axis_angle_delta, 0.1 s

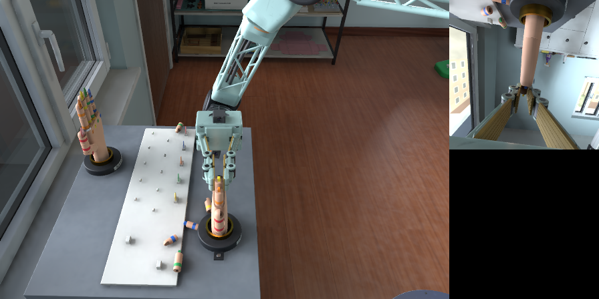R 761 -126 975, -3 99 15, -100 -3 0, 17. Base. Camera 741 404 1544, 1 -74 -67, -100 -2 1

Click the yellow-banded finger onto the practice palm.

position: 0.0 0.0 -0.3; rotation: -1.00 -0.02 -0.09 0.5; gripper: 0.0
